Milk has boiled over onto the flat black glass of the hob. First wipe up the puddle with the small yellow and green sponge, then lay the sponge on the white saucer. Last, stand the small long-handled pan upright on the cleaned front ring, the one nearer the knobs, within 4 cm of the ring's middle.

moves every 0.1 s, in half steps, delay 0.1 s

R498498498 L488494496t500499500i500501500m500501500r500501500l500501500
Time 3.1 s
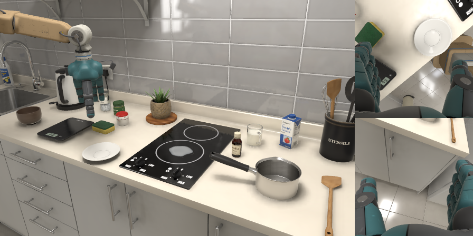C523 R523633340535557574593479471156t500404681i543593684m514593684r486593684l457593684e420607270 L407598518500600499526499403156t500597680i543407683m514407683r486407683l457407683e326514507

L488500504504498500500t500494500i500506500m500506500r500506500l500506500
R498496498 L488510516510492498500t500488500i500512500m500512500r500512500l500512500e498504500
L485522532516486496500t500488500i500512500m500512500r500512500l500512500e508474490
L483530548522482495500t500489500i500511500m500511500r500511500l500511500e502482496
L484534558528480491500t500490499i500510500m500510500r500510500l500510500
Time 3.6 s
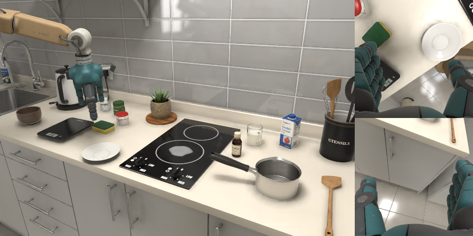C523 R523632341535557574593479471156t500404681i543593684m514593684r486593684l457593684e420607270 L406603524501600508533507406142t500586681i543419684m514419684r486419684l457419684e326512506

L486536562530478489500t500492500i500504500m500504500r500504500l500504500
L486534560532478485500t500497500i500504500m500504500r500504500l500504500e498502500
L486530558532480483500t500499500i500499500m500499500r500499500l500499500e494510502
L485524556530482481500t500496501i500502500m500502500r500502500l500502500e496506502
L487524552529484479500t500499500e484524504
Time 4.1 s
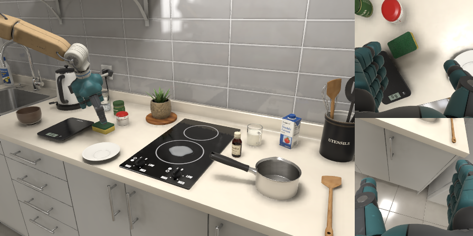C523 R523632341535557574593479471156t500404681i543593684m514593684r486593684l457593684e420607270 L404614542508593535553526419128t500578681i543425684m514425684r486425684l457425684e325514507

L489520546529488475500t500496500e478534507
L491516542527490473500t500489502i500505501m500505501r500505501l500505501e472540505
L493512534523492471500t500500499i500501500m500501500r500501500l500501500
L495512524521494469500t500494500i500503500m500503500r500503500l500503500
L494506516517498474500t500504498i500498499m500498499r500498499l500498499
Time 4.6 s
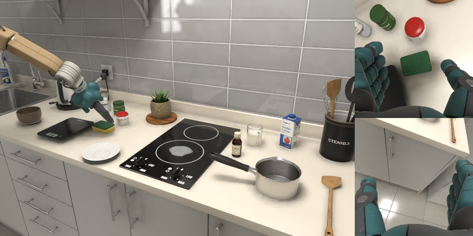C523 R523632341535557574594479471156t500404681i543593684m514593684r486593684l457593684e420607270 L403621555523579557568529432119t500573682i543428684m514428684r486428684l457428684e321521508

L494502506511500480500
L496496498506500488500
Li500499500m500499500r500499500l500499500
L494492498
Lt500501500
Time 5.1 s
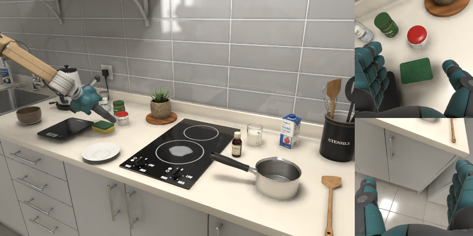C523 R523632340535557574594479471156t500404681i543593684m514593684r486593684l457593684e420607270 L404622557532571563571525435123t500576680i543427683m514427683r486427683l457427683e316525508

hold
hold
L496502504502500500500t500496500i500503500m500503500r500503500l500503500
L498516512t500490500i500509500m500509500r500509500l500509500
L496536514t500487500i500512500m500512500r500512500l500512500
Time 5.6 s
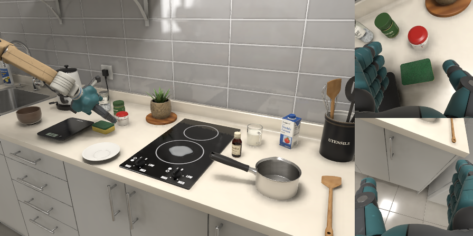C523 R523633340535557574594479471156t500404681i543593684m514593684r486593684l457593684e420607270 L404625559532571563571526435119t500574680i543429684m514429684r486429684l457429684e311536507

L498544510t500487500i500512500m500512500r500512500l500512500
L500542502t500487500i500512500m500512500r500512500l500512500
L500532498t500488500i500512500m500512500r500512500l500512500
L498524498t500488500i500512500m500512500r500512500l500512500
L496518498t500488500i500512500m500512500r500512500l500512500
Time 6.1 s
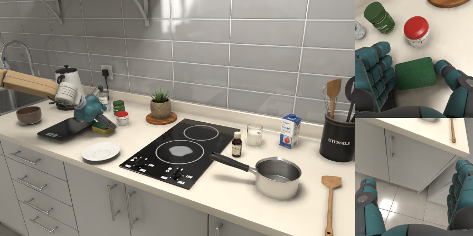C523 R523633340535557574594479471156t500404681i543593684m514593684r486593684l457593684e420607270 L404636560532571563571526435084t500557680i543447684m514447684r486447684l457447684e307560503

L496508498t500488500i500511500m500511500r500511500l500511500
Lt500497500i500501500m500501500r500501500l500501500
Lt500493500i500502500m500502500r500502500l500502500
L498498498500498498500t500490499i500504499m500504499r500504499l500504499
hold
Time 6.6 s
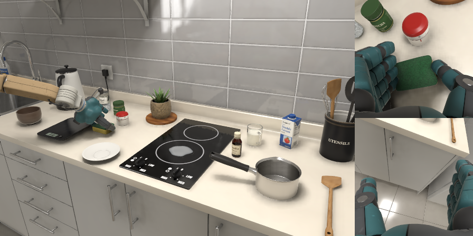C523 R523632340535557574593479471156t500404681i543593684m514593684r486593684l457593684e420607271 L404637560532570564571526435071t500550680i543453684m514453684r486453684l457453684e306563503

Lt500491499
Lt500492499i500505500m500505500r500505500l500505500
Lt500492499i500505500m500505500r500505500l500506500
Li500505500m500505500r500506500
L498494496t500492499i500505500m500505500l500506500
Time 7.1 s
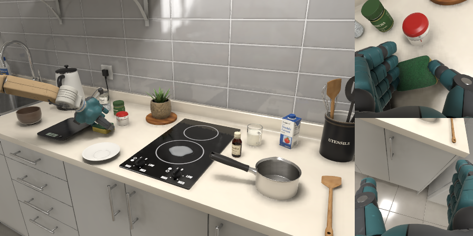C523 R523632341535557574594479471156t500404681i543593684m514593684r486593684l457593684e420607271 L404637560532570564572526435061t500544680i543457683m514457683r486457683l457457683e306563503

L498484496t500494500i500505500m500505500r500505500
L496472496t500495500
L496460496t500497500
L498454498t500498500
L498456498t500499500
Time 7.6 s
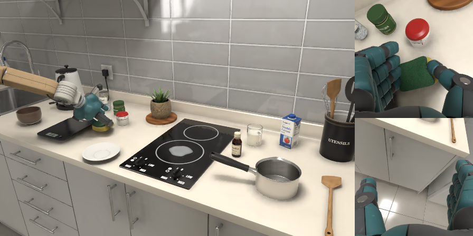C523 R523632341535557574594479471156t500404681i543593684m514593684r486593684l457593684e420607270 L404630560532570564572526435055t500542680i543460683m514460683r486460683l457460683e308551506

L496466496
L496480496t500499500
L496490498t500499500l500501500
Lt500500501m500501500
Li500501500r500501500
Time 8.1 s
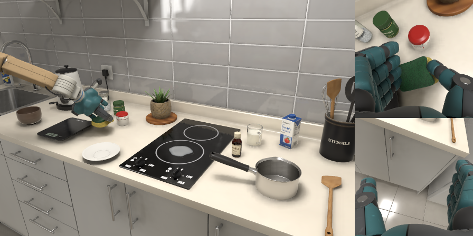C523 R523632341535557574593479471156t500404681i543593684m514593684r486593684l457593684e420607270 L404626560532570564572526435056t500543680i543461683m514461683r486461683l457461683e310542507

Lt500499500
hold
L496492496t500498499
L494490494
L494490494
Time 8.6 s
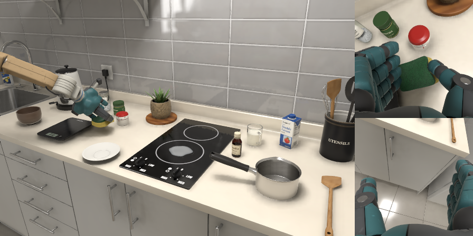C523 R523632341535557574594479471156t500404681i543593684m514593684r486593684l457593684e420607270 L404626560532570564572526435058t500544680i543460683m514460683r486460683l457460683e310541507

hold
Lt500498500
hold
hold
L506492492500504500500
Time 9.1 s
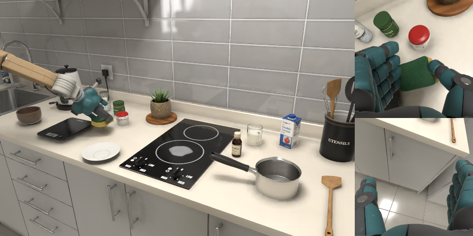C523 R523632341535557574593479471156t500404681i543593684m514593684r486593684l457593684e420607270 L404626560532570564572526435058t500545680i543460683m514460683r486460683l457460683e310540507

L522488481500510500500
L543486465500516500500
L563488452500524500500
L575492446502528500500
L580494442502530500500
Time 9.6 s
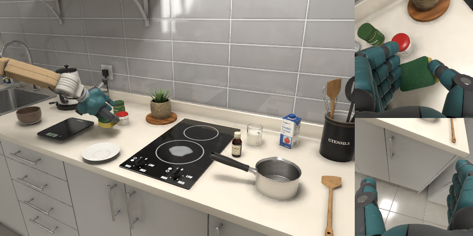C523 R523632340535557574593479471156t500404681i543593684m514593684r486593684l457593684e420607270 L416624552541571558561526425059t500545680i543460683m514460683r486460683l457460683e311548507

L584494440500530498500
L584496440500530498500
L584498440500532500500
L584498442500532500500
L582500442500530498500
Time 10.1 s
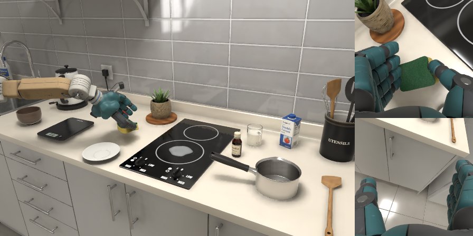C523 R523633340536557574593479471156t500404681i543593684m514593684r486593684l457593684e420607270 L443625534557571542534526410059t500545680i543460683m514460683r486460683l457460683e323580502

L584500442500530498500
L582502442500530500500
L582504442500532500500
L585506444500532498500
L585508444500530498500
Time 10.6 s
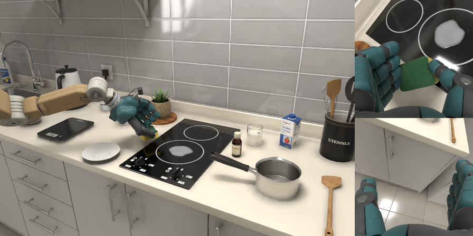C523 R523633340536557574593479471156t500404681i543593684m514593684r486593684l457593684e419607270 L468627518567570523506526404059t500545680i543460683m514460683r486460683l457460683e343597493

L577510446500526500500
L569516452500524500500
L547520467500518498500
L522524483500510498500
L502518496
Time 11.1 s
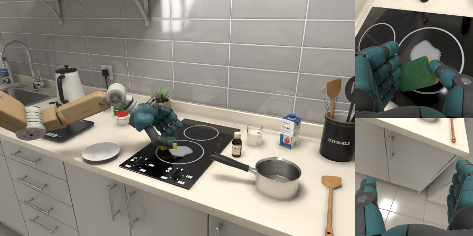C523 R523633340535557574594479471156t500404681i543593684m514593684r486593684l457593684e419607270 L485633506570570510487526404059t500545680i543460683m514460683r486460683l457460684e359604484

hold
hold
hold
L498500498
L496500484
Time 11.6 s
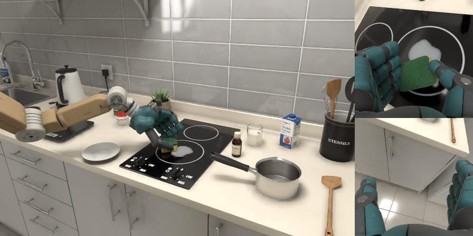C523 R523633340535557574594479471156t500404681i543593684m514593684r486593684l457593684e419607270 L485634506571570510487526404059t500545680i543460684m514460684r486460684l457460684e359604484

L491502468
L493502456
L499500452
L515500454
L531500459
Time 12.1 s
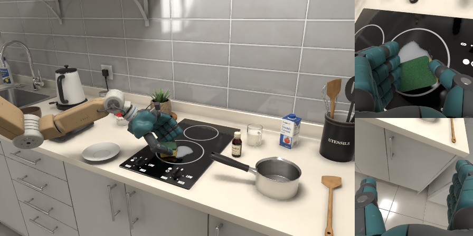C523 R522632340535557574593479471156t500404681i543593684m514593684r486593684l457593684e419607270 L485634496571570510488526404059t500545680i543460684m514460684r486460684l457460684e360610477

L543498469
L548498483
L548498495
L548498505
L544496517
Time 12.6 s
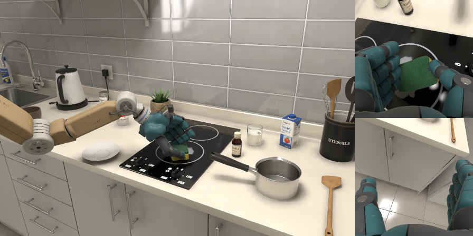C523 R523633340535557574593479471156t500404681i543593684m514593684r486593684l457593684e419607270 L498635492570571510487526404059t500545681i543460684m514460684r486460684l457460684e373609471

L541496527
L529496539
L513496548
L495496550
L479496547
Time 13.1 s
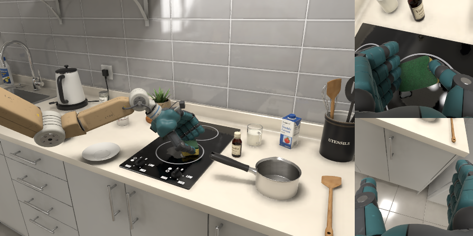C523 R523633340535557574594479471156t500404681i543593684m514593684r486593684l457593684e419607270 L506635501570571509487526404059t500545681i543460684m514460684r486460684l457460684e380604474

L463498537
L453498527
L448498515
L446498505
L448500491
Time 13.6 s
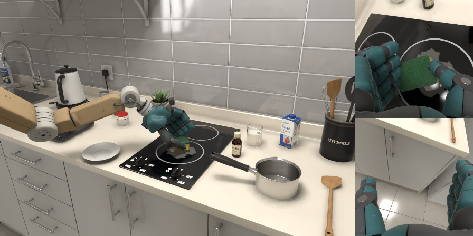C523 R523633340535557574594479471156t500404681i543593684m514593684r486593684l457593684e419607270 L494634509571570510487526404059t500545681i543460684m514460684r486460684l457460684e368603482

L449500481
L461500471
L475500463
L497500456
L519498455
